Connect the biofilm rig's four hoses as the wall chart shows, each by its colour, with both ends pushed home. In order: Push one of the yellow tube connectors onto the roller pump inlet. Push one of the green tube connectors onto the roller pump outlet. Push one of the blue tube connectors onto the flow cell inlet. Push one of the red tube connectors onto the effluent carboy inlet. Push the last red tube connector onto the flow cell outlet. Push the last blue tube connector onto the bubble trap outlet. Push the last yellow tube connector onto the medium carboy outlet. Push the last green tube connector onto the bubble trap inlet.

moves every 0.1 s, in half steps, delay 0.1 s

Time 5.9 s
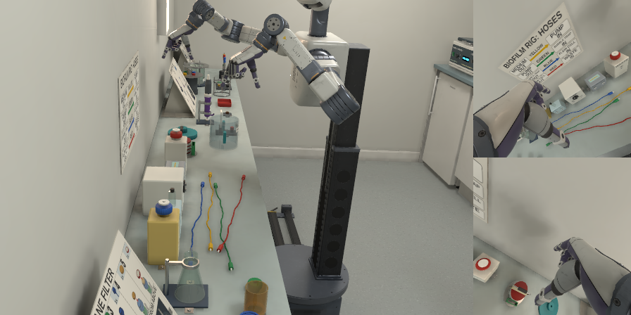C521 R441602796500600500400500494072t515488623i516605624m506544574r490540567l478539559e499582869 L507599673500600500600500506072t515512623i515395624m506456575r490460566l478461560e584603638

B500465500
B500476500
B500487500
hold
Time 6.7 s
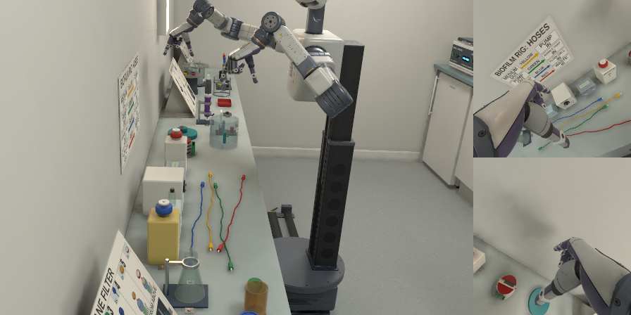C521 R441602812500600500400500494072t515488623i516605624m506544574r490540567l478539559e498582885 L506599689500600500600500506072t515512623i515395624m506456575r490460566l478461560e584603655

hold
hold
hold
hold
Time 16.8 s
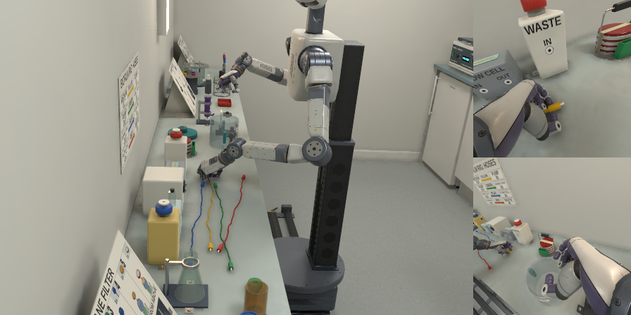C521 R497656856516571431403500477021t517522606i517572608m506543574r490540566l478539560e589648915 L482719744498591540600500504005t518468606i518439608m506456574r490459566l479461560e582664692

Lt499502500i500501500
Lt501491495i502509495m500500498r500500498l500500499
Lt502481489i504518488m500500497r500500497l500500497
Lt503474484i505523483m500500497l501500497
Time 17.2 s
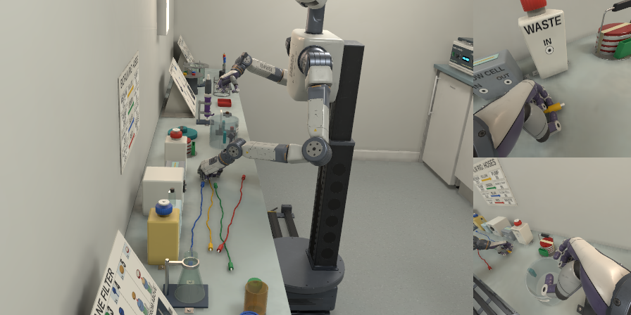C521 R497656856516571431403500477021t517522606i517572608m506543574r490540566l478539560e589648915 L482719744498591540600500504003t518467605i519442606m506456573r490459565l479461559e582664692

L502504499t503476486i505522485m500500497r500500497
L503500497t503475485i505523484m500500497r500500497l501499498
L505488496m500500497l501500498
L504470489500496500500m500500497r500500497l500500498
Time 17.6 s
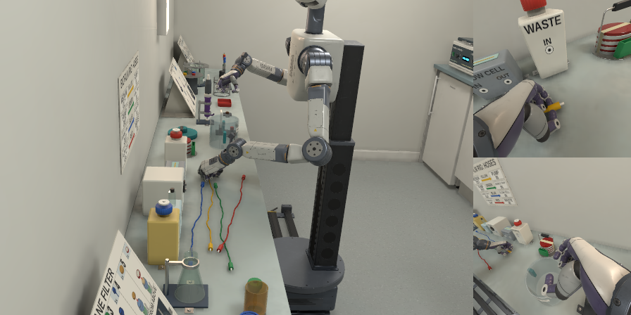C521 R497656856516571431403500477021t517522606i517572608m506543574r490540566l478539560e589648915 L482719744498592540600500504001t518465605i519442607m506456569r490460562l479460556e583664692

L504448468500482497500t503479487i505521486m500500497l500500498
L507436441500466494500t502483490i504518489m500500497r500499497l500500498
L507446420501452492500t501487493i503514492m500500497l500499498
L506464408502444490500m500500497r500499497l500499498
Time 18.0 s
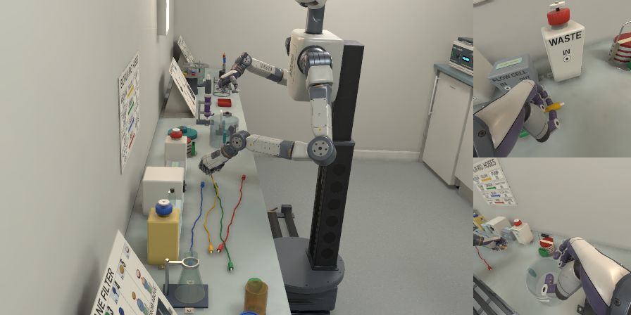C521 R497656856516571431403500477021t517522606i517572608m506543574r490540566l478539560e589648915 L483710738495591540599498517001t518465605i518442607m506456566r490460559l479460554e587662691

L503480402502440490500t502484491i504517489m500500497l500499498
L502486398502438490500t502481489i504519487m500499498r500499498
L503492400505438490500t503479487i505521485l500499499
L505494398506438492500t503477485i505523483r499498499
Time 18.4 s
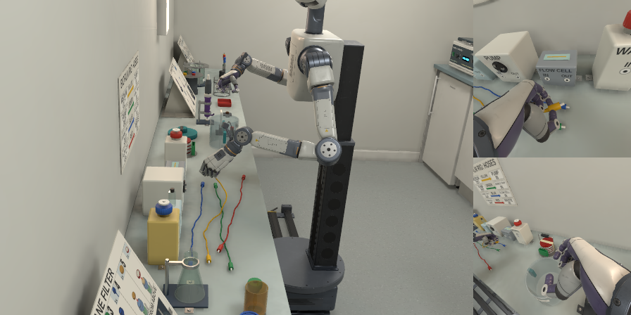C521 R497656856516571431403500477021t517522606i517572608m506543574r490540566l478539560e589648915 L484703715483591537580490560001t518465605i519442607m506456563r490458556l478459551e593664694

L504500397506438492500t504476484i506524482
L502502398506440492500
L503506400508440493500
L503508400508440493500e472512516
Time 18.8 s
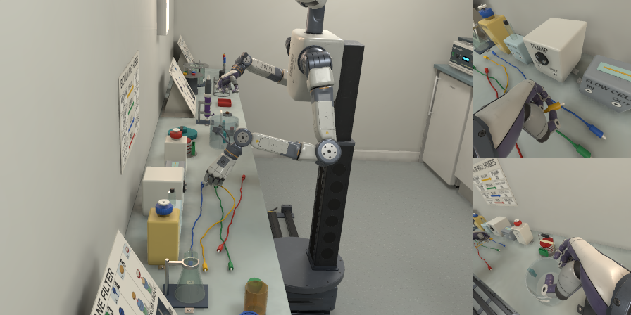C521 R497656856516571431403500477021t517522606i517572608m506543574r490540566l478539560e589648915 L484703693473591532546483587001t519465605i518442607m506455562r490457556l478458551e592667700

L503510400507438496500t502477485i505523483e464510513
L499514401507440496500e455508509
L483522407506450498500t503476484i506524482
L465528417504462499500
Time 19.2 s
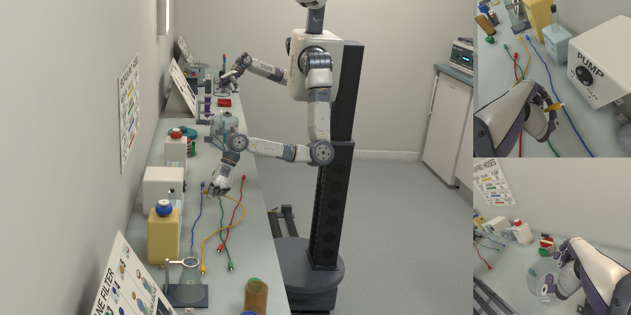C521 R497656856516571431403500477021t517522606i517572608m506543574r490540566l478539560e589648915 L484706672463590524505476597001t518465605i519442607m506455562r489457556l478458551e586669702

L460526447502480499500
L464518476
L478508493
Lt502479487i505521485
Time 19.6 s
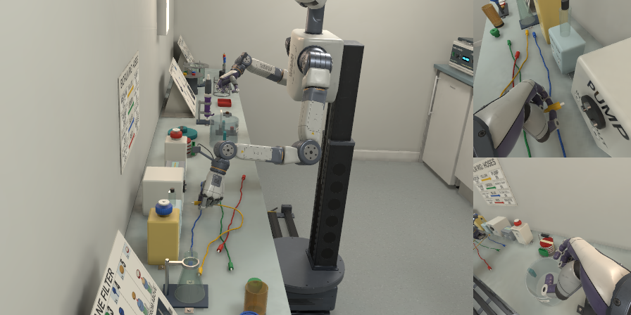C521 R497656856516571431403500477021t517522606i517572608m506543574r490540566l478539560e589648915 L476710662461590521492474596001t519465605i518442607m506455562r489457556l478458551e574669702

Lt502483490i504518488m500499498r500499498l500499499
Lt501487494i503514492
L497500500t501490495i503512493m500499499r500499499
L487502498500502500500m500500501
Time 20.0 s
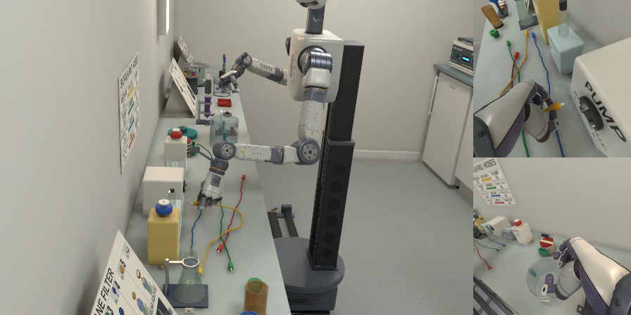C521 R497656856516571431403500477021t517522606i517572608m506543574r490540566l478539560e589648915 L476710662461590520492475596002t518465606i518442608m506454561r490456554l477457550e573669702

L478502495
L475500495501502502500r500500501l501501501
L476500497500502500500
L485500497500502500500
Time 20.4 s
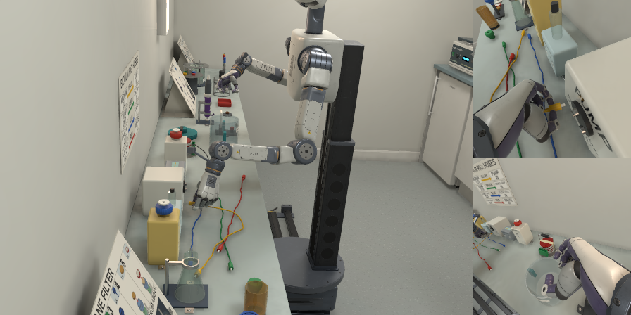C521 R497656856516571431403500477021t517522606i517572608m506543574r490540566l478539560e589648915 L472711661461589521494474596002t518466606i521442608m506454562r490456555l478458550e569668702

hold
hold
hold
L498500501500488500500
L497500503500478500500
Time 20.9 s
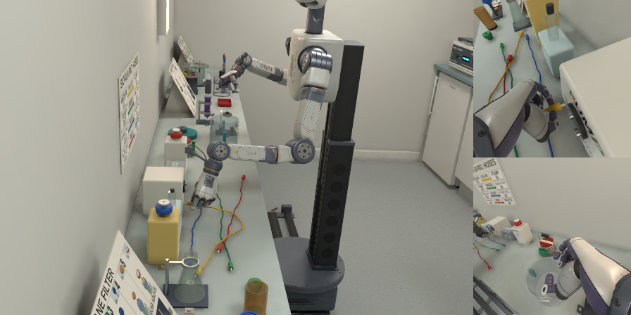C521 R497656856516571431403500477021t517522606i517572608m506543574r490540566l478539560e589648915 L470711661461589522494474596002t518466606i521442608m506454562r490456555l478458551e567668702

L496500501500482500500
L494502500
L492500499
L489500499
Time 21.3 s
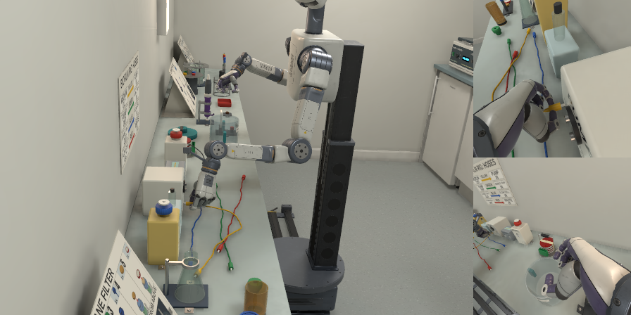C521 R497656856516571431403500477021t517522606i517572608m506543574r490540566l478539560e589648915 L470711661459589517484474595002t518466606i521442608m506454562r490456555l478458551e564668704

hold
Lt503486493i501515490
Lt504483491i502517488
Lt505481489i503519486
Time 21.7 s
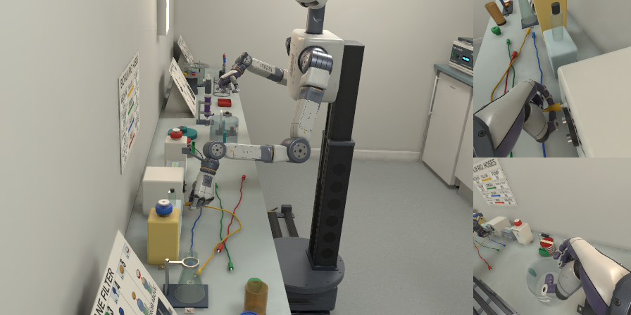C521 R498656856516571431403500477021t517522606i517572608m506543574r490540566l478539560e589648915 L469711661459589517484474595002t517466606i520442608m506454562r490456555l478458551e563668704

Lt505478487i504521485
Lt505476484i505522483
Lt505475483i506523482
L492500499
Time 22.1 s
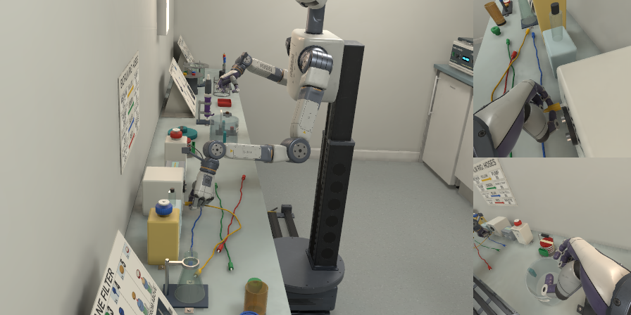C521 R498656856516571431403500477021t517522606i517572608m506543574r490540566l478539560e589648915 L469711661459589517484474595002t517465605i519443607m506454562r490456555l478458551e563668704

L486498499
L482498500
L479496500
L474496501
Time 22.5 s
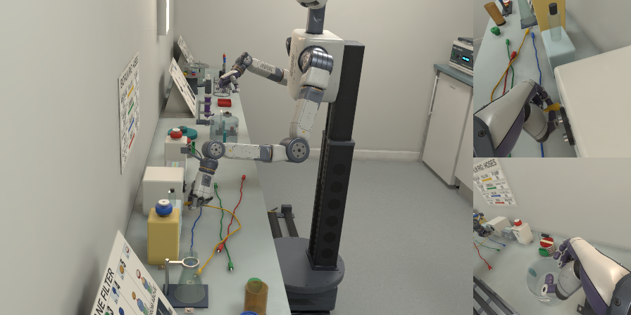C521 R498655856516571431403500477021t517522606i517572608m506543574r490540566l478539560e589648915 L468711661459590517483474595001t517465605i519442607m506454562r490456555l478458551e562668704

L471496504
Lt505476484
hold
hold
